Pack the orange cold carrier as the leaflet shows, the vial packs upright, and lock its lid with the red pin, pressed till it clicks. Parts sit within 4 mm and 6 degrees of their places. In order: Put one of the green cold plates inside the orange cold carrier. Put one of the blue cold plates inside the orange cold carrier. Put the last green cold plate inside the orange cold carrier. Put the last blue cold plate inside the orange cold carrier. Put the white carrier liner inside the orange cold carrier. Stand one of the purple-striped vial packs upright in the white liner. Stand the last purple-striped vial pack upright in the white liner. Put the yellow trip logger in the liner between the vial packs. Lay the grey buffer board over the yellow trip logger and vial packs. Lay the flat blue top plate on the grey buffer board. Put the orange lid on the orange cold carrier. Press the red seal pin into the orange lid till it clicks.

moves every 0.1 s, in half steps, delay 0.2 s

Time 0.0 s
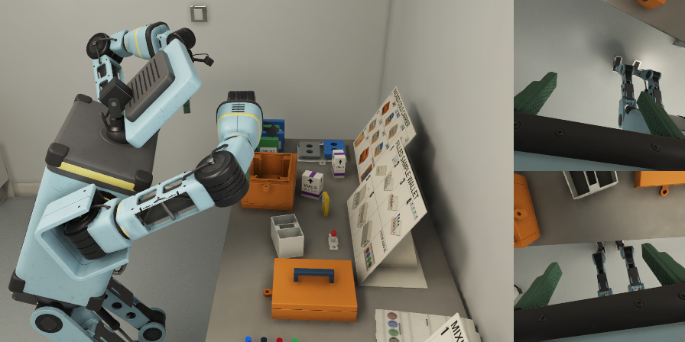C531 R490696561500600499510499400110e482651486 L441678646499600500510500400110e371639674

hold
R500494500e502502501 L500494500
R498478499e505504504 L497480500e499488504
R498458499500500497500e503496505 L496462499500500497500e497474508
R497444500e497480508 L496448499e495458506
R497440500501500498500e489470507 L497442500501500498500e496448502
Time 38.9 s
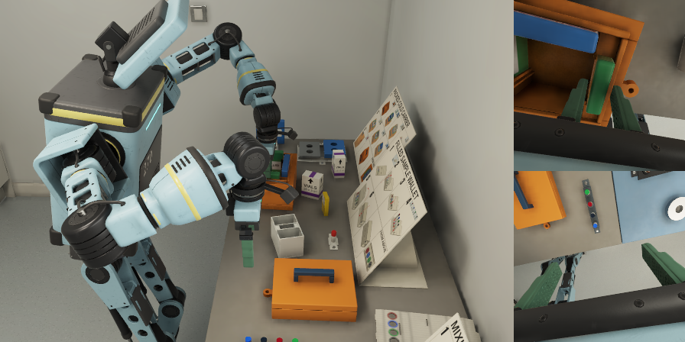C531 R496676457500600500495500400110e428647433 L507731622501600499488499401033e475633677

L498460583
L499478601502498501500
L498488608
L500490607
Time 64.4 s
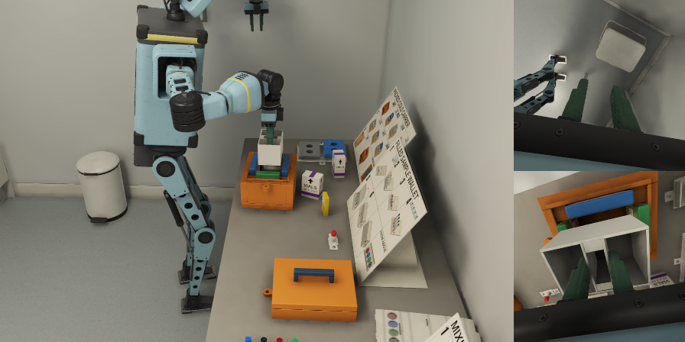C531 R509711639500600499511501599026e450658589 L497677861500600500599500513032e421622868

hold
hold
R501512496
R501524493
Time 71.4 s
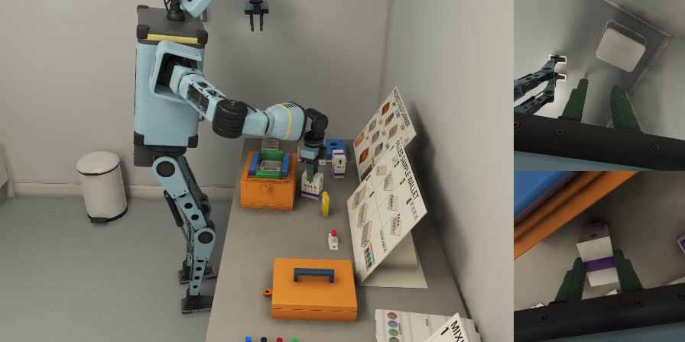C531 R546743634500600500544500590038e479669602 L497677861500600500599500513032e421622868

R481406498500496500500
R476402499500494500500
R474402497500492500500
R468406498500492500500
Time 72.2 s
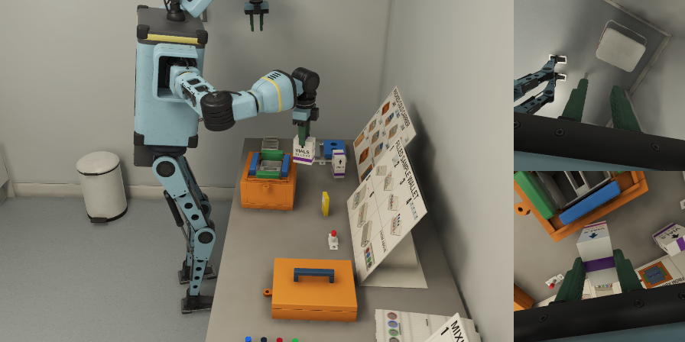C531 R536706634501600500536500593038e470660596 L497677861500600500599500513032e421622868

R405514494499476502500
R415526494499478502500
R437526496500484500500
R458522498502490501500e458500492
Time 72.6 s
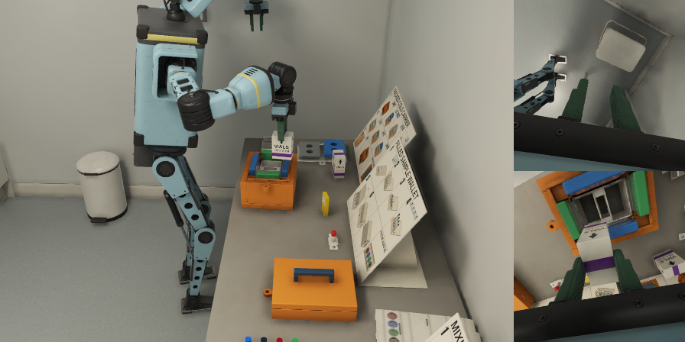C531 R517703632500600500520500598038e453657590 L497677861500600500599500513032e421622868

R480512499e484508498
R496504499500498500500e497506500
hold
hold
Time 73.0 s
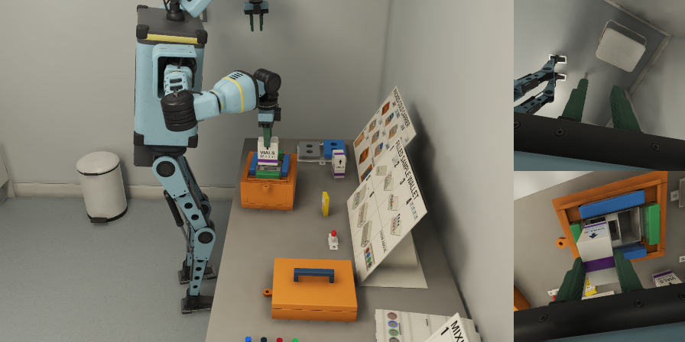C531 R507707632500600500512500599038e444657588 L497677861500600500599500513032e421622868

R503510500
R504524501
R504536501
R503538500499500502500
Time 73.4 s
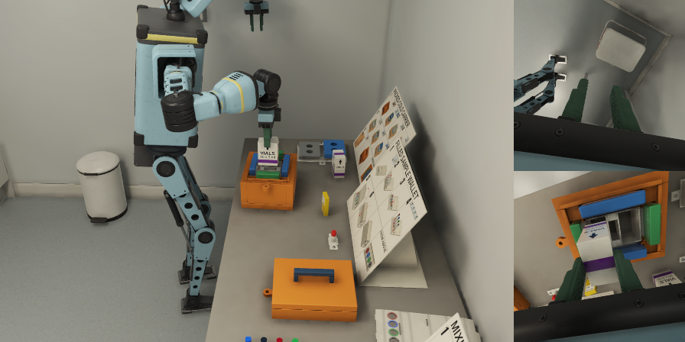C531 R507708632500600500512500599038e444657588 L497677861500600500599500513032e421622868

R500534500
R500526500
R498514499
R500504500
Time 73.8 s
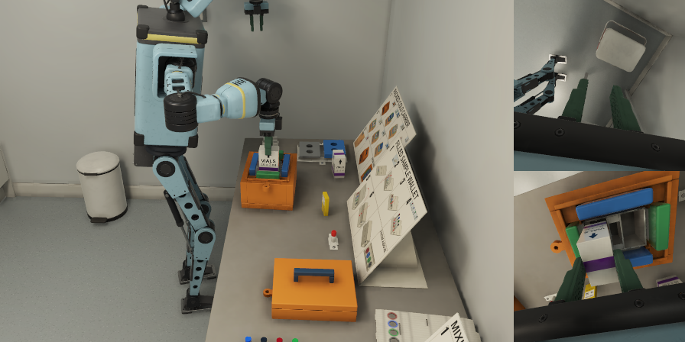C531 R508716632499600500511500599038e445657588 L497677861500600500599500513032e421622868

hold
hold
R500506500
R500514500
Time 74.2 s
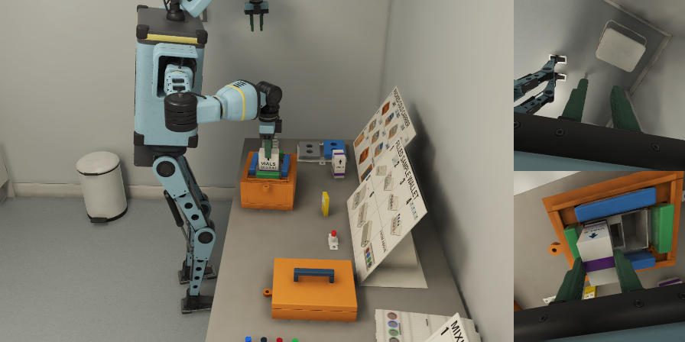C531 R508718632500600500512500599038e445657588 L497677861500600500599500513032e421622868

R500526500
R502536501
R500546500
R500550500
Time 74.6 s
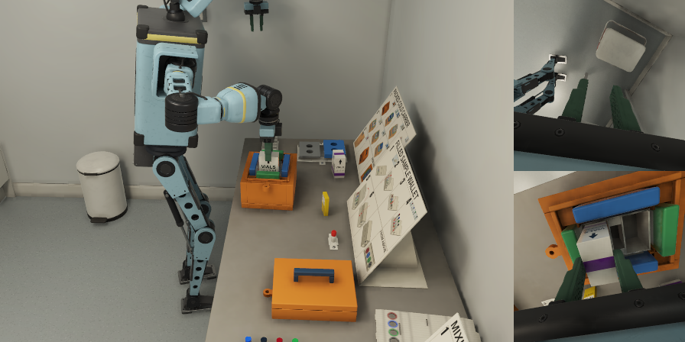C531 R508722632499600500512500599038e445658588 L497677861500600500599500513032e421622868

R500550500
R500546500
R499536502
R500524500
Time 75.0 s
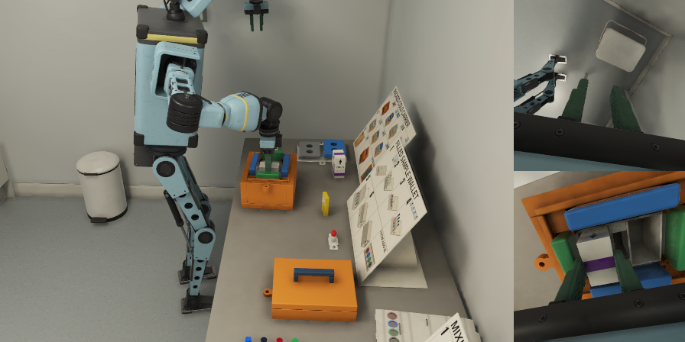C531 R508733632499600500512500599038e447658589 L497677861500600500599500513032e421622868

R500512500
hold
hold
R500500500502500501505
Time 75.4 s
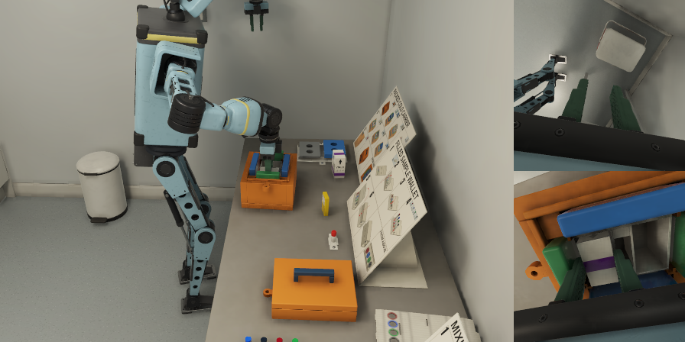C531 R508737632500600500512500599038e449659589 L497677861500600500599500513032e421622868

hold
hold
hold
R500488500
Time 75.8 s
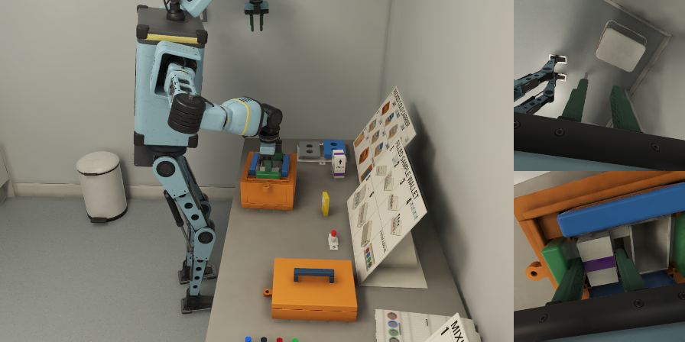C531 R508737632499600500512500599043e449659589 L497677861500600500599500513032e421622868

R500466500
R505444504500504500500
R515428510498512499500
R537434521500524500514
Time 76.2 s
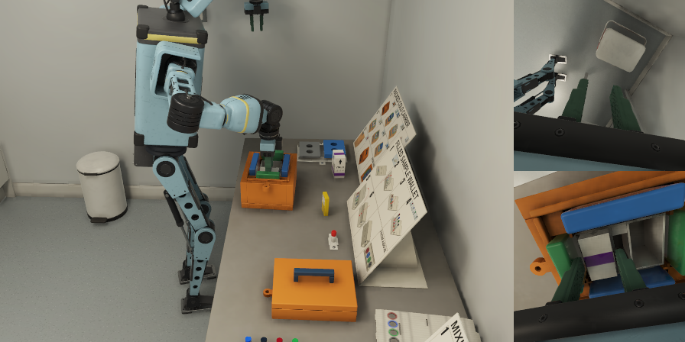C531 R508732632499600500512500599043e448658589 L497677861500600500599500513032e421622868

R567456538502540501500
R588478549502554501500
R596494556500558500500
R596504556500558500500e602516545
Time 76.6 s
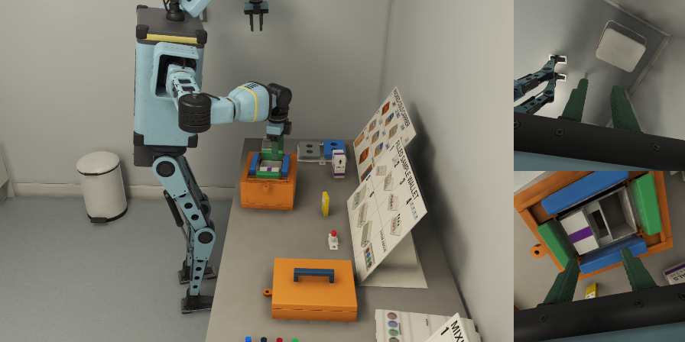C531 R518721638499600500534500594057e455659590 L497677861500600500599500513032e421622868

R596508556501560498500
R596510556501560498500
R595514554500560500500
R592520552500558500500
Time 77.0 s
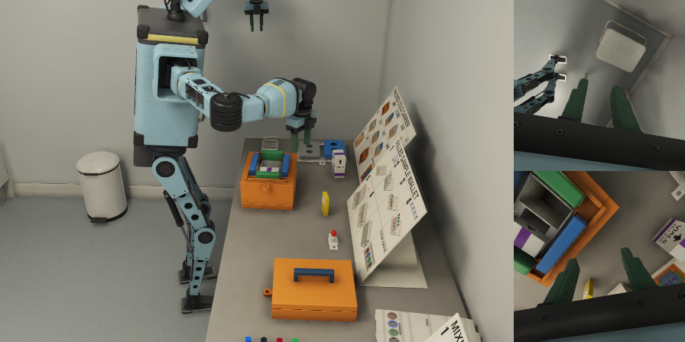C531 R539721649499600501571500571057e477663600 L497677861500600500599500513032e421622868

R590526554500556500500
R590530554498556499500
R588532549498554499500
R575528541501546498500
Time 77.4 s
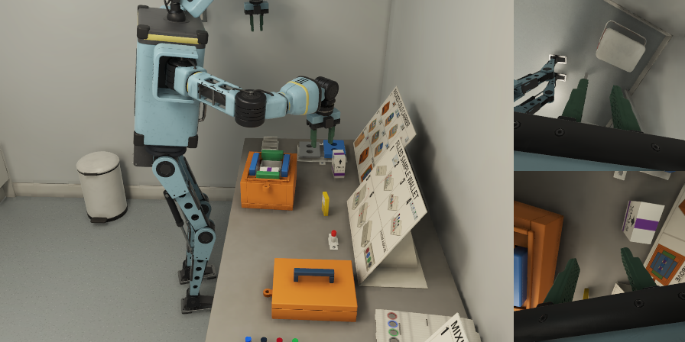C531 R559726661499600501594501535057e494667614 L497677861500600500599500513032e421622868

R553522529501534498500
R530516516500520497500
R513508506498508499500
hold
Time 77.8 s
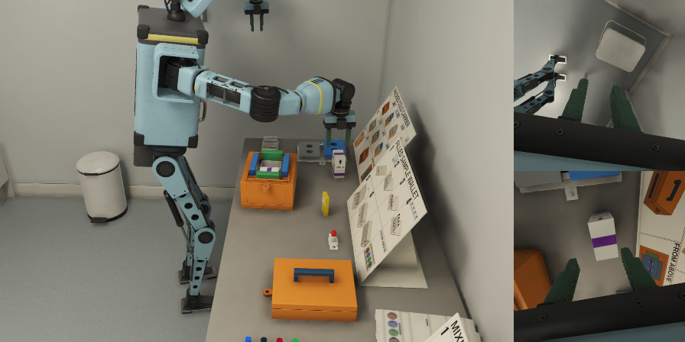C531 R573731669499600501600501505057e506670630 L497677861500600500599500513032e421622868

hold
hold
R502516504
R501534508
R501544508e501512511
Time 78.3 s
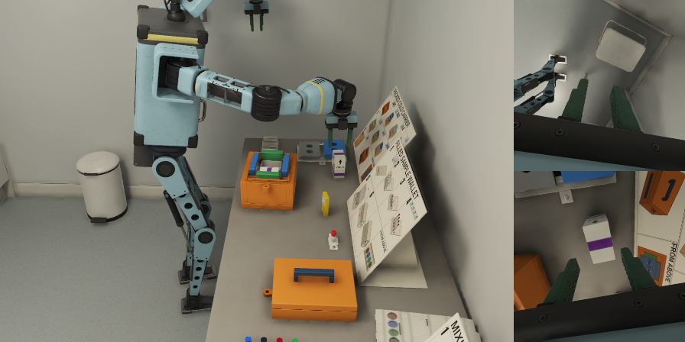C531 R574732669500600500600500503057e507671632 L497677861500600500599500513032e421622868

R503542505501500498497
R503534502
R499532502500500500497
R500516500
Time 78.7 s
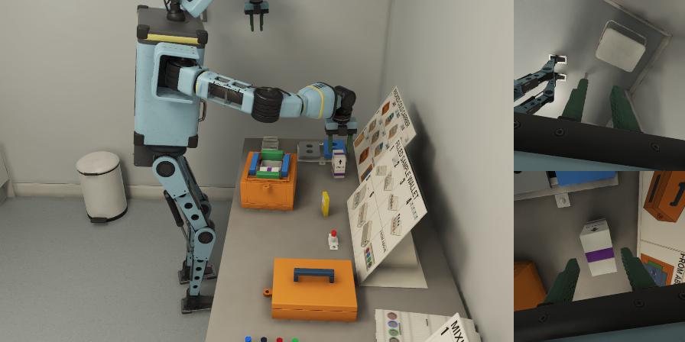C531 R575739671500600500600500503055e507673634 L497677861500600500599500513032e421622868

R500504500500500500497
hold
R500500500500500500497
hold
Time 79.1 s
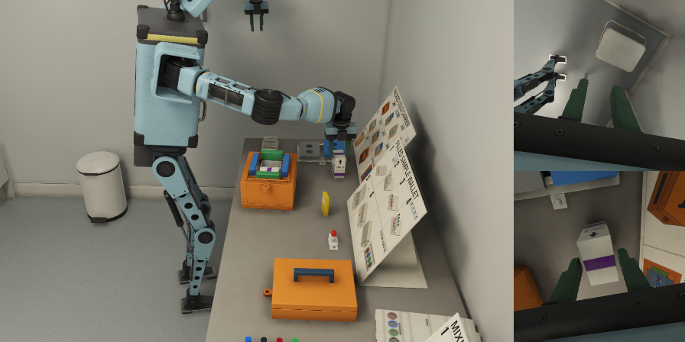C531 R575743671500600500600500503049e507675635 L497677861500600500599500513032e421622868

R500500500500500500497
hold
R499500502500500500497
hold
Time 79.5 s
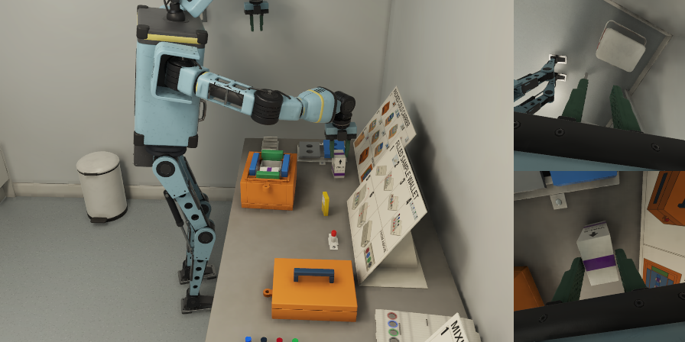C531 R575743671500600500600500503043e507675635 L497677861500600500599500513032e421622868

R500500500500500500497
hold
R500500500500500500497
hold
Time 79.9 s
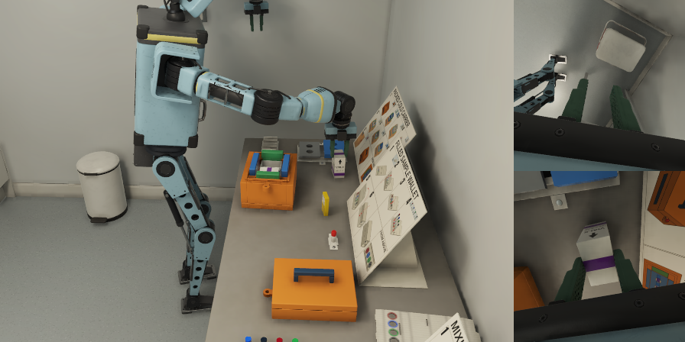C531 R574743671500600500600500503039e507675635 L497677861500600500599500513032e421622868

hold
R498478499
R494452498500498500500
R481430492500486500500
R460420486500474500500
R442418480500464500500
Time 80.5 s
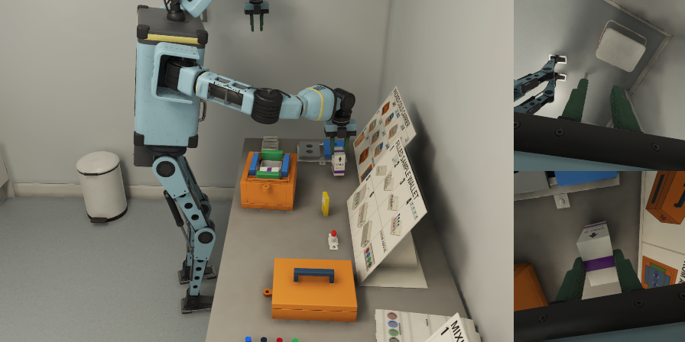C531 R574739671500600500600500504038e507673634 L497677861500600500599500513032e421622868

R431420474500458500500
R427422473500454500500
R426424474500452500500
R421428474499450502500
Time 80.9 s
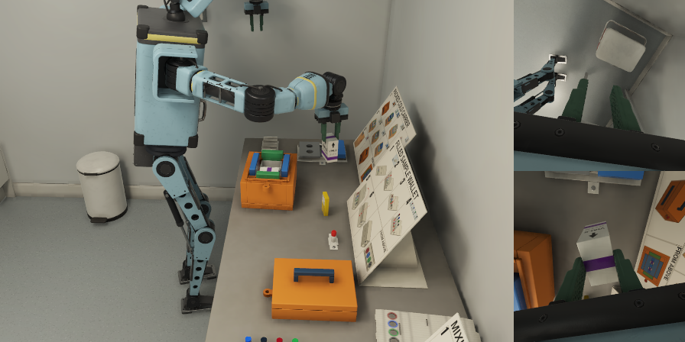C531 R563722667500600500596500528038e500666621 L497677861500600500599500513032e421622868

R416436471499448502500
R410450469500444500500
R404466467500440500500
R399482466499438502500
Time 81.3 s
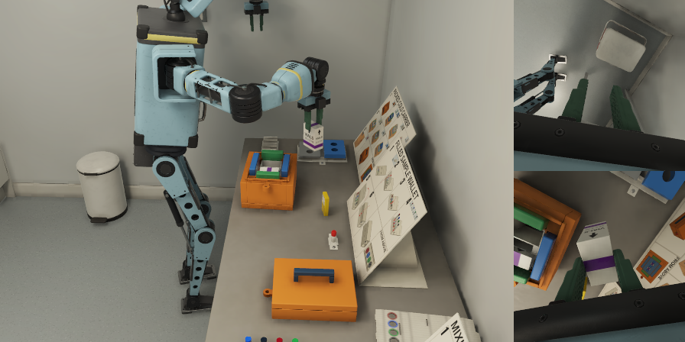C531 R546707661500600500580500561038e490661609 L497677861500600500599500513032e421622868

R398494465499436502500
R402510466499436502500
R410520469499442502500
R432524477500456500500
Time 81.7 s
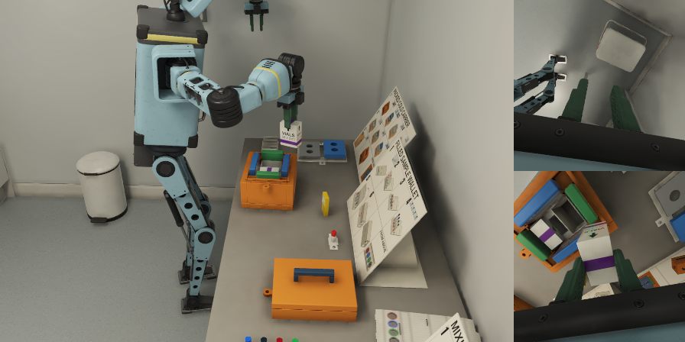C531 R525702654501600500545500589038e474659598 L497677861500600500599500513032e421622868

R456522485502472501500
R479514494
R494504498499496502500
hold
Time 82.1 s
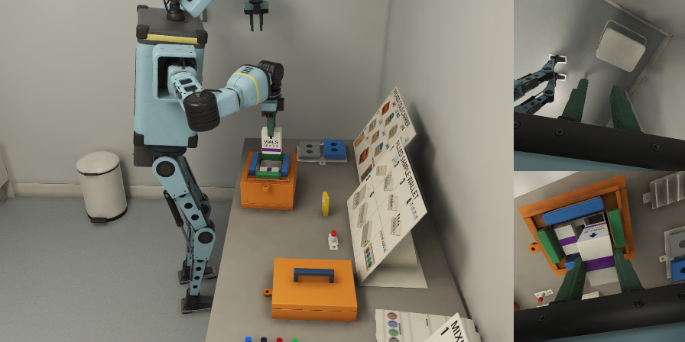C531 R510707649501600500513500599038e459659591 L497677861500600500599500513032e421622868

R502498501500500500500
R502502501
R504512498
R507524498500500503500
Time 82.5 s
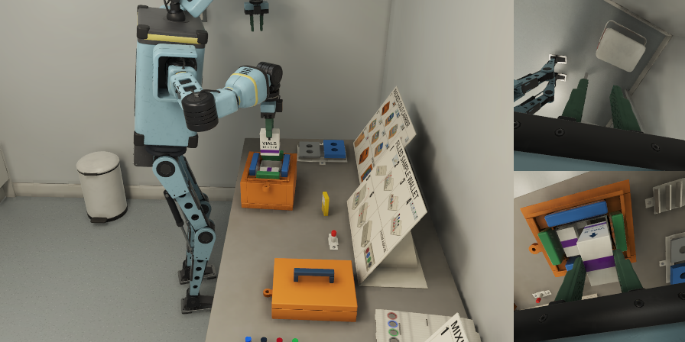C531 R509707649500600500511500599038e458659591 L497677861500600500599500513032e421622868

R506534499
R503538500499500502500
R500534500
R500524500
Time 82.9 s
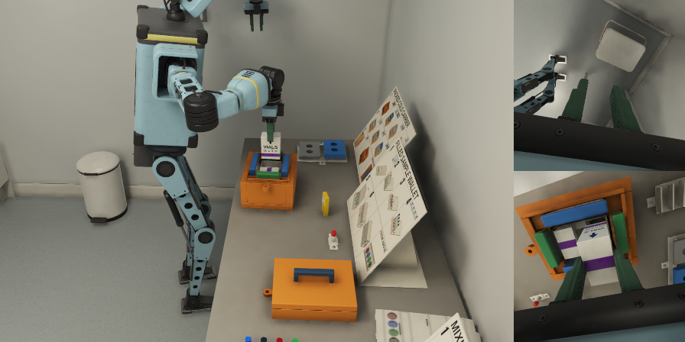C531 R510712649499600500512500599038e459659591 L497677861500600500599500513032e421622868

R500512500
hold
hold
R499500502
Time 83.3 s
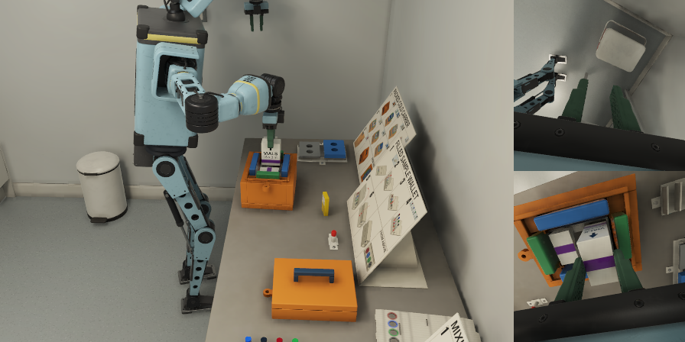C531 R510717649499600500512501599038e459660592 L497677861500600500599500513032e421622868

hold
R500506500
R500514500
R500524500
R500534500
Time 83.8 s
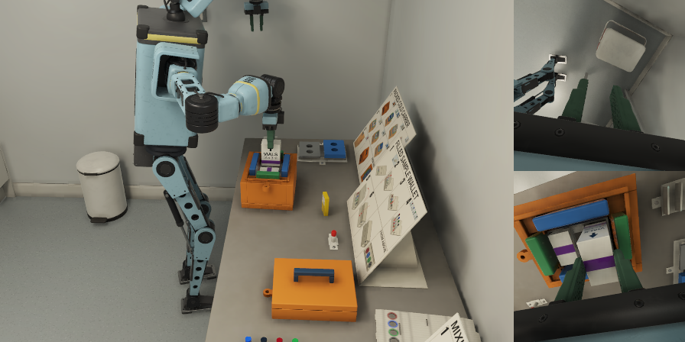C531 R510718649499600500512500599038e459660592 L497677861500600500599500513032e421622868

R500544500
R500550500
R500552500
R500548500
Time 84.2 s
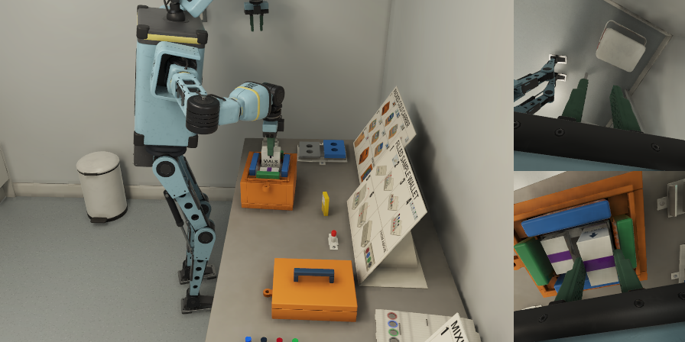C531 R510727649498600500512500599038e460661592 L497677861500600500599500513032e421622868

R500538500
R500526500
R500514500
hold
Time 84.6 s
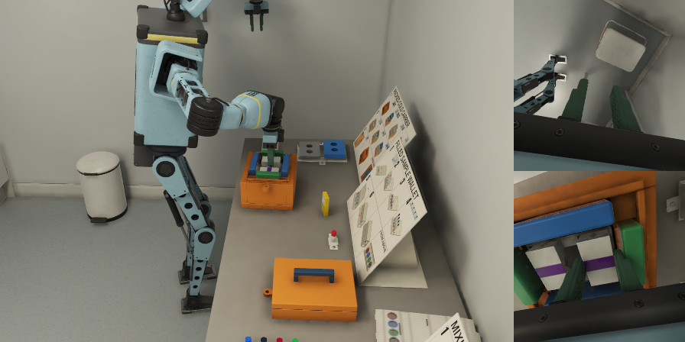C531 R510736649498600500512500599038e461663592 L497677861500600500599500513032e421622868

hold
R500502500500500500505
hold
hold
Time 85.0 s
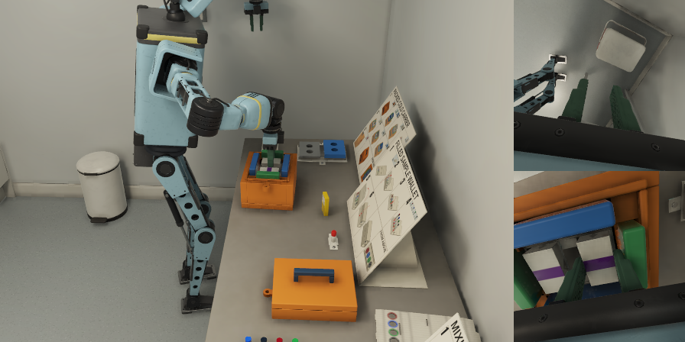C531 R510737649498600500512500599038e462663592 L497677861500600500599500513032e421622868

hold
R500486500
R500464500
R504444495
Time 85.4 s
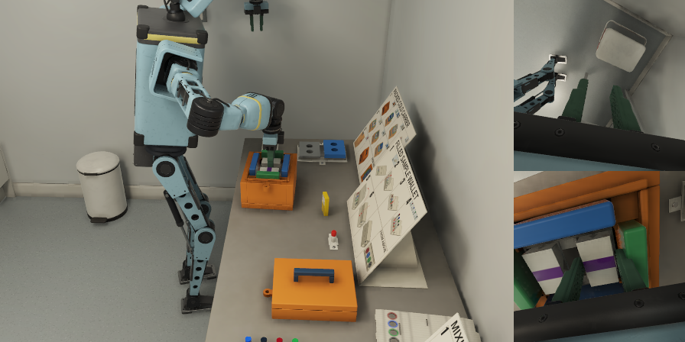C531 R510737649498600500512501599043e462664592 L497677861500600500599500513032e421622868

R513428487500498500500
R532434469500496500519
R559454447500492500500
R576478433500490500500
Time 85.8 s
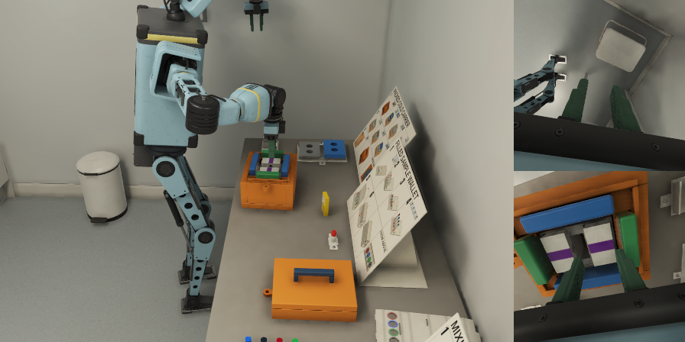C531 R512724647499600500511500599044e460661592 L497677861500600500599500513032e421622868

R581494429500488500500
R580510428500488500500e524502509
R579526430498488499500e533502513
R579534430500490497500
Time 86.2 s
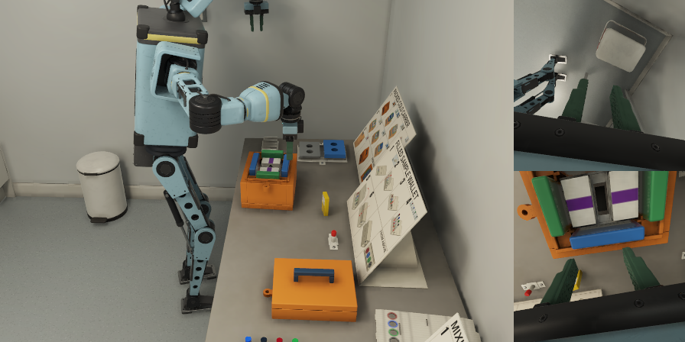C531 R528720633499600500503500600062e462661592 L497677861500600500599500513032e421622868

R576542433498490499500
R576544433498488499500
R572544437500488497500
R562538444500492497500
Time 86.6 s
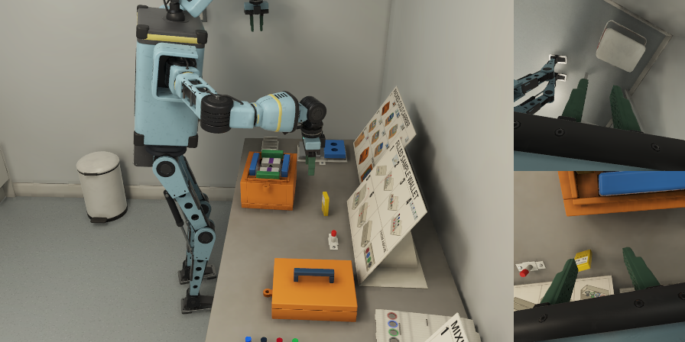C531 R544728618499600500495500600062e470663596 L497677861500600500599500513032e421622868

R545528459498494499500
R527518475498496499500
hold
hold
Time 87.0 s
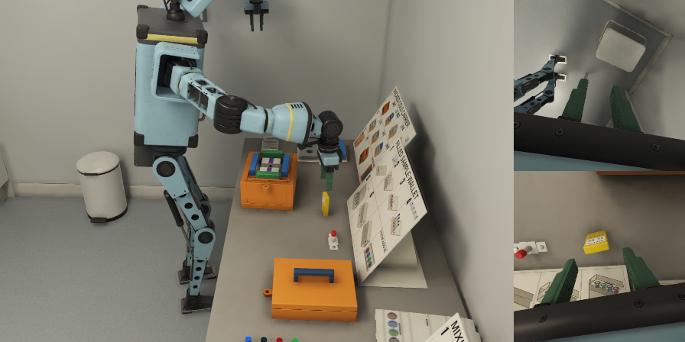C531 R556734607499600501489499599062e480666602 L497677861500600500599500513032e421622868

R500500500
hold
R499510502
R494526501
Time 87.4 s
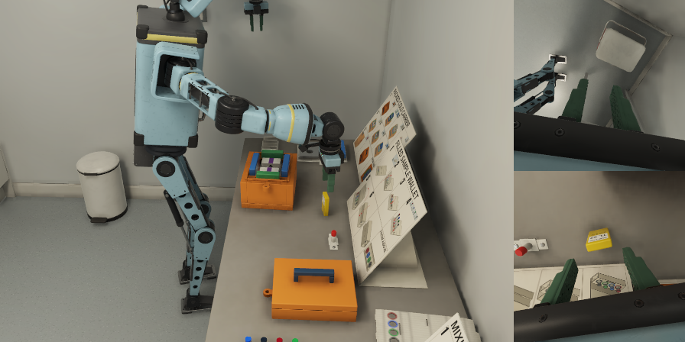C531 R556735607500600500489500599062e481667603 L497677861500600500599500513032e421622868

R493538499
R493544499
R494540501500500500495
R497534500
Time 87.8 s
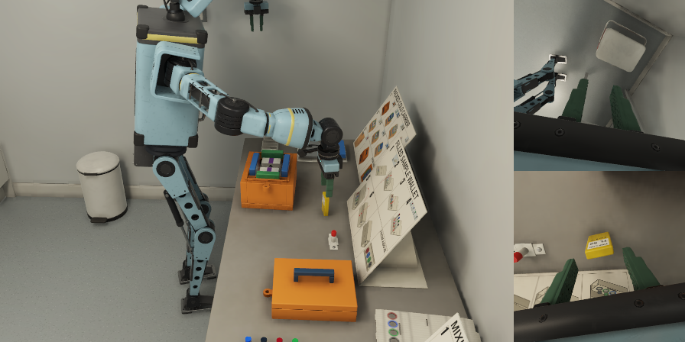C531 R555740607500600500489500599062e480668603 L497677861500600500599500513032e421622868

R500522500500500500495
R500510500
hold
hold
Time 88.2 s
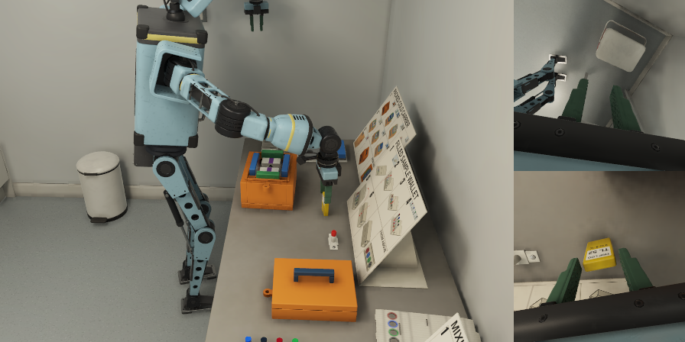C531 R555747607500600500489500599052e481670603 L497677861500600500599500513032e421622868

R500500500500500500495
hold
R500500500500500500495
hold
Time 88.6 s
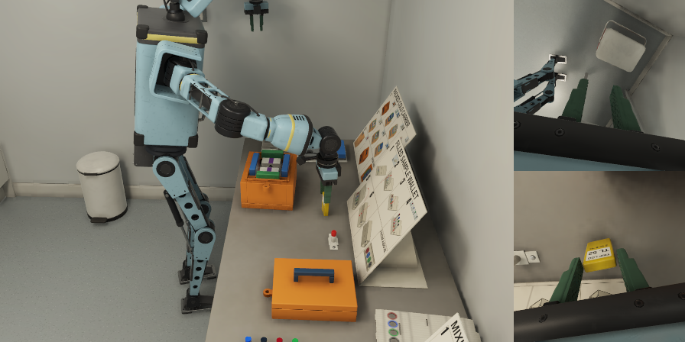C531 R555747607500600500489500599047e481670603 L497677861500600500599500513032e421622868

R500500500500500500495
hold
R500500500500500500495
hold
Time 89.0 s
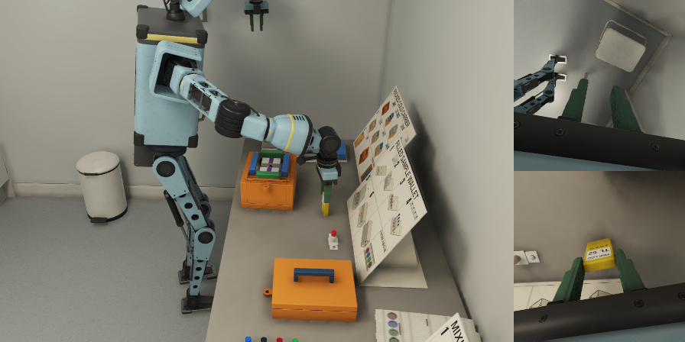C531 R555747607500600500489500599041e481670603 L497677861500600500599500513032e421622868

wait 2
R499478502
R498454503500496500500
R488432509500488500500
R474420517500480500500
R462414526500470500500
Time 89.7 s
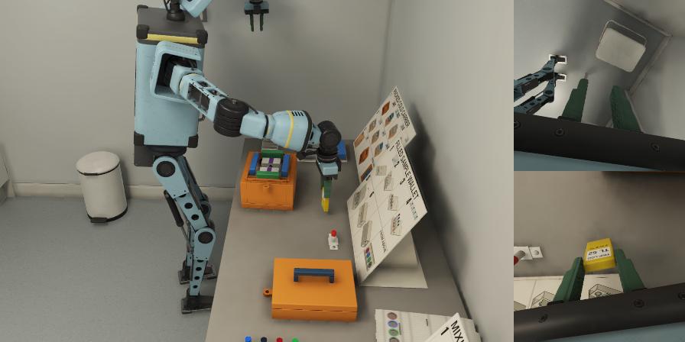C531 R554741607500600500486500599041e480669602 L497677861500600500599500513032e421622868

R454412532500462500500
R449414536499458502500
R447416537499456502500
R443420539502454501500
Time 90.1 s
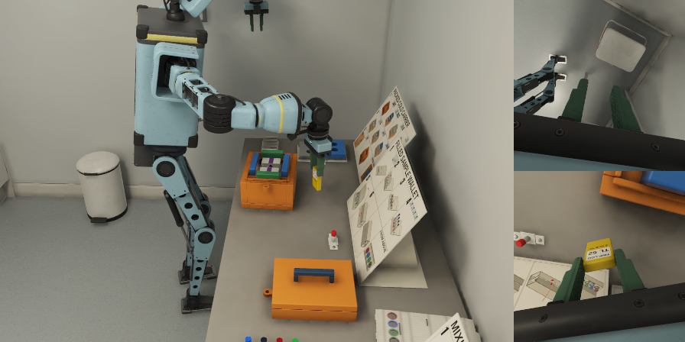C531 R546723613501600500464500593041e472663597 L497677861500600500599500513032e421622868

R438430543502450501500
R433452546500444500500
R428472553499440502500
R425488556500438503500
